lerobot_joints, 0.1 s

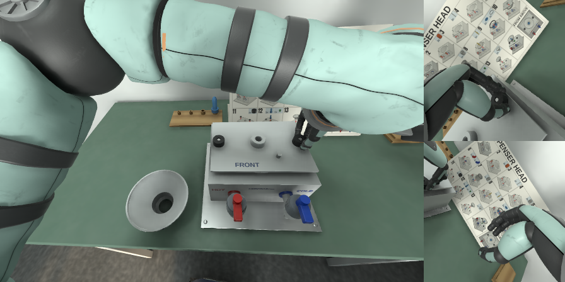R joints 87 98 -34 109 130 -92 43, 530 -311 220, 0 0 -100, 91 42 0, 31, tips 13 17 104, 20 61 105, 6 61 105. L joints 136 25 -84 93 109 -99 125, 504 -134 134, -1 0 -100, -100 9 1, 19, tips 15 -21 104, 24 -50 107, 7 -56 106. Torso joints 97. Base. Camera 260 10 386, 65 14 -75, 15 -99 -6
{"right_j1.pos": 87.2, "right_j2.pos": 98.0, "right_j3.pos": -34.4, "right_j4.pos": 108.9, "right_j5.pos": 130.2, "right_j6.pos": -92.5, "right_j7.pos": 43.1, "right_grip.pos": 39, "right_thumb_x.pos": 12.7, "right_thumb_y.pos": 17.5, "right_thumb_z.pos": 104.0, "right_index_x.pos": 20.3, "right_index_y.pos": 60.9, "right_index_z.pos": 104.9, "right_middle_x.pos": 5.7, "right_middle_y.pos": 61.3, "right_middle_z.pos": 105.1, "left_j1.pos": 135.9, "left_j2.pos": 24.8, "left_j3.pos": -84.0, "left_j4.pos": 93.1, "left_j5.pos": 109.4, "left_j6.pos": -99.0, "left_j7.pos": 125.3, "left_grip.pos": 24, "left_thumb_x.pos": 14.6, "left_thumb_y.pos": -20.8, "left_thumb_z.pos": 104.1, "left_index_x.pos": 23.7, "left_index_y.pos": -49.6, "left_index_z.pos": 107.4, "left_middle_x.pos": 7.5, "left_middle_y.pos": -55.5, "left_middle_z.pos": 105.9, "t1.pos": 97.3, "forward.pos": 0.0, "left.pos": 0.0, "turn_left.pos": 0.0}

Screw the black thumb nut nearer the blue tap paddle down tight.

{"right_j1.pos": 87.8, "right_j2.pos": 97.6, "right_j3.pos": -34.5, "right_j4.pos": 109.1, "right_j5.pos": 130.1, "right_j6.pos": -93.1, "right_j7.pos": 44.0, "right_grip.pos": 39, "right_thumb_x.pos": 12.8, "right_thumb_y.pos": 17.5, "right_thumb_z.pos": 104.0, "right_index_x.pos": 20.3, "right_index_y.pos": 60.8, "right_index_z.pos": 104.9, "right_middle_x.pos": 5.7, "right_middle_y.pos": 61.2, "right_middle_z.pos": 105.2, "left_j1.pos": 141.6, "left_j2.pos": 21.1, "left_j3.pos": -89.7, "left_j4.pos": 88.8, "left_j5.pos": 118.0, "left_j6.pos": -103.9, "left_j7.pos": 139.7, "left_grip.pos": 0, "left_thumb_x.pos": 15.5, "left_thumb_y.pos": -49.1, "left_thumb_z.pos": 93.6, "left_index_x.pos": 15.0, "left_index_y.pos": -26.5, "left_index_z.pos": 97.9, "left_middle_x.pos": 4.7, "left_middle_y.pos": -38.6, "left_middle_z.pos": 98.4, "t1.pos": 97.1, "forward.pos": 0.0, "left.pos": 0.0, "turn_left.pos": 0.0}
